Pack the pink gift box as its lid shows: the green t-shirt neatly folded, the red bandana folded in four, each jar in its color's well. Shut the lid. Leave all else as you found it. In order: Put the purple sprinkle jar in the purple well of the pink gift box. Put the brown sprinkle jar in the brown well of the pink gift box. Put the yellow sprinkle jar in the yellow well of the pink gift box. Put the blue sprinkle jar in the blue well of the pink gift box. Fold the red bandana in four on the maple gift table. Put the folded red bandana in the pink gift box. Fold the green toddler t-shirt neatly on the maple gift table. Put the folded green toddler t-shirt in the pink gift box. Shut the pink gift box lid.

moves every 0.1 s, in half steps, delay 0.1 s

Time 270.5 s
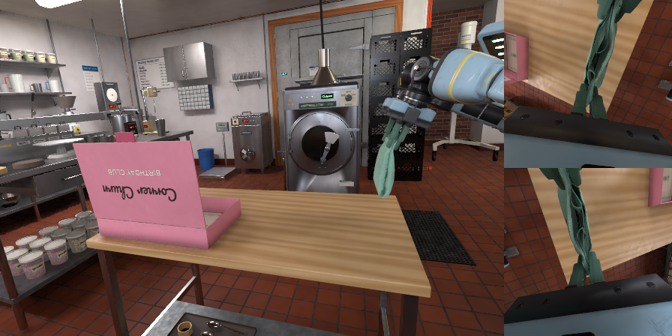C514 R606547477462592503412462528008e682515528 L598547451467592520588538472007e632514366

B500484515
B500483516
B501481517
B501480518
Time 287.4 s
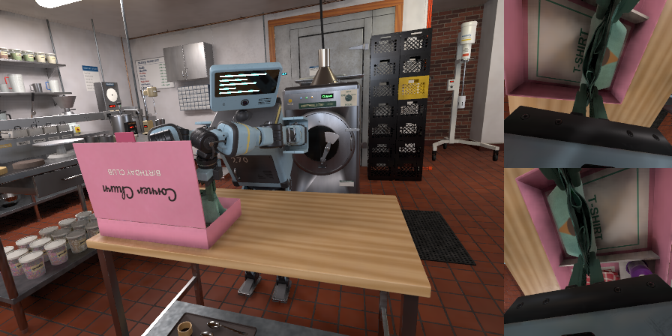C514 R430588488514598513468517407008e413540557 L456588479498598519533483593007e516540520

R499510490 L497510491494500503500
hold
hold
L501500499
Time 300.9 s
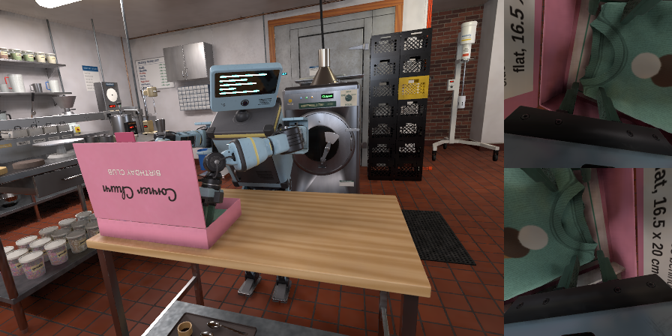C514 R425605473497593464469464412034e396544563 L451605463480593470531535588034e531544514

R503488497513498493500 L494488503513502499500
R506490500514498492500 L494490503516502499500
R506496500516500490500 L494496503518500499500
R506502500517500489500 L494504506520500497500
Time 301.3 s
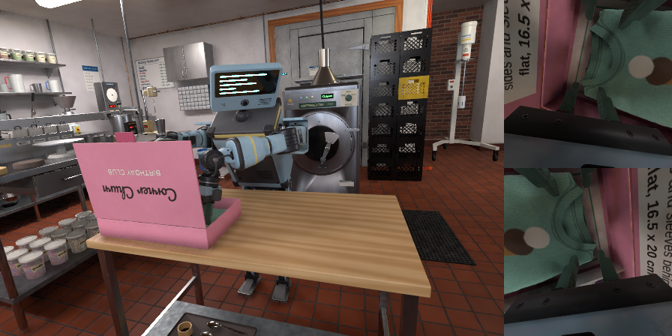C514 R425603472502596473468475409037e401545561 L450603463481596480532525591034e525545515

R506510500517498489500 L496508504520502497500
R506512500514498492500 L497512503517502497500
R503516500510500496500 L497516503510500499500
R500518500 L499518501504500499500
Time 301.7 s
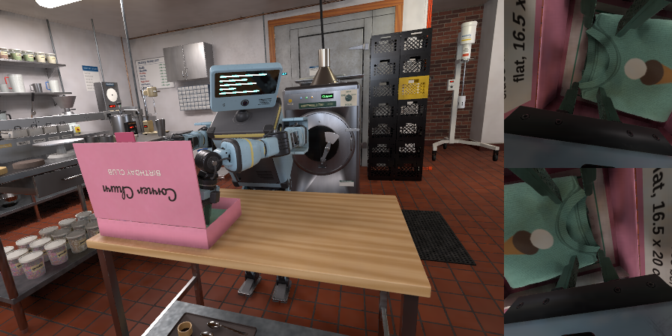C514 R426605472509598484467488406037e411549557 L449605464483598493533512594034e517549518

R500520500501500499500 L500520500
R500518500 L500518500501500499500
R500510500500500500497
L500502500
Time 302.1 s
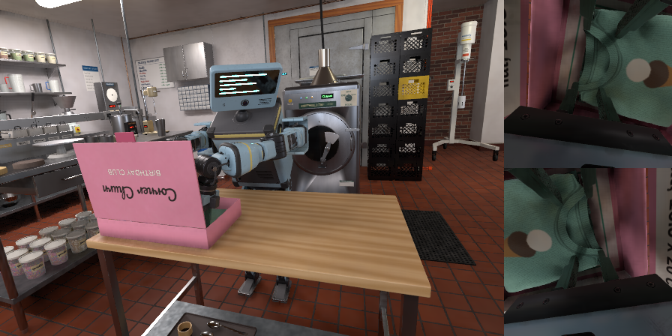C514 R426608472510598485467489406036e411551557 L449608464484599495533510594034e515551519

hold
hold
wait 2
R501500501501500501494 L500502503501500501493
R501502504503500500490 L503502506503500500490
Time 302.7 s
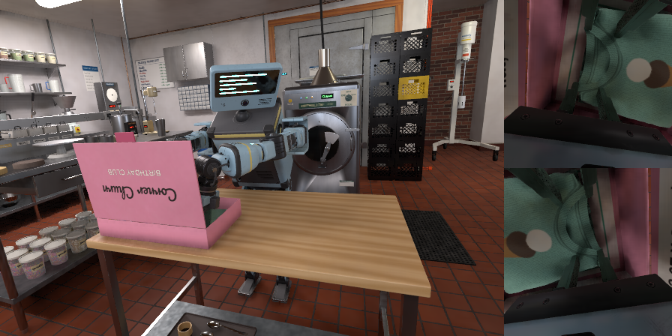C514 R426608473510598485467489406033e411551557 L449608465484599495533510594034e516551519

R503502506 L503502506
R501502507501500499490 L503500506501500499490
R501500507501500499500 L503500506501500499490
R503502506503500500496 L503502506503500500496
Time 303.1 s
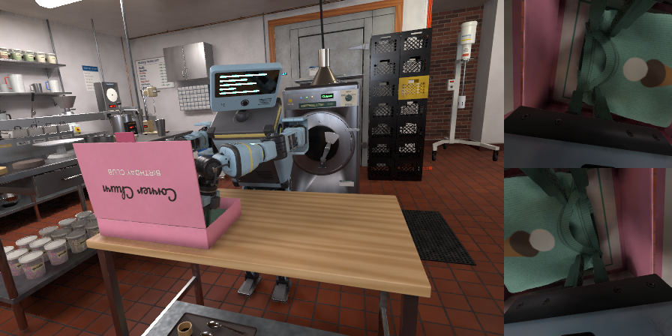C514 R427609474510599487467491406014e410551558 L449609466484599496533509594014e517551518

R503502506503500500500 L501502507503500500500
R504502507503500500496 L501502507501500499496
R503500509501500499500 L501502507501500499500
R501500507501500499503 L503502506
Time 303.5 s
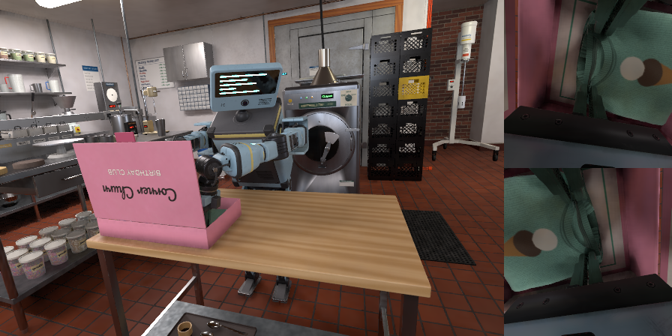C514 R428609475510599489467493406004e409551558 L450609467484599498533508594006e518551518

R500502503 L501502504
hold
L500502500500500500496
R500500500500500500495
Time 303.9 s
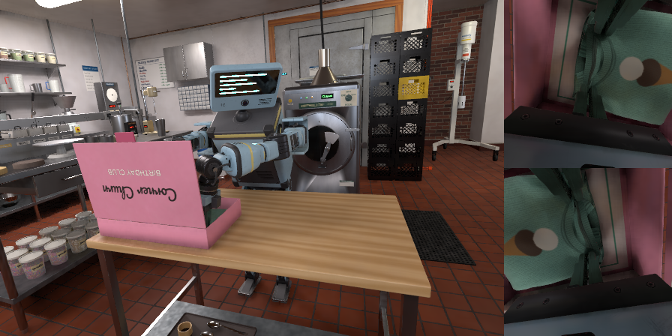C514 R428609476511599489467493406005e408551558 L450609468484599498533507594004e519550518

L501502501
R501500501
hold
hold
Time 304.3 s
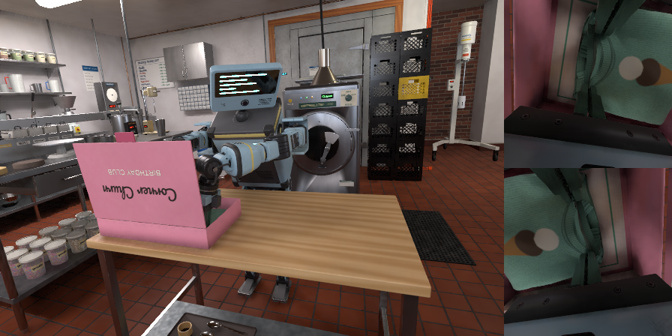C514 R428609476511599489467493406003e408551558 L450609468484599498533507594004e519550517

hold
R499494499 L500496500
R499488499 L500488500
R500480500 L500482500e494482500
